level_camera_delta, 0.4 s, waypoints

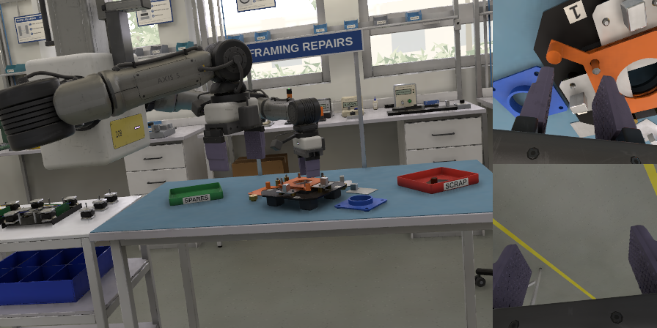R -33 155 934, 0 100 0, 63 0 78, 94. L 147 306 1466, 0 100 0, -26 0 97, 39. Base. Camera 412, -2 18 98, 99 12 0

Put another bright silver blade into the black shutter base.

R500501501 L563505656500531500500 B500500500
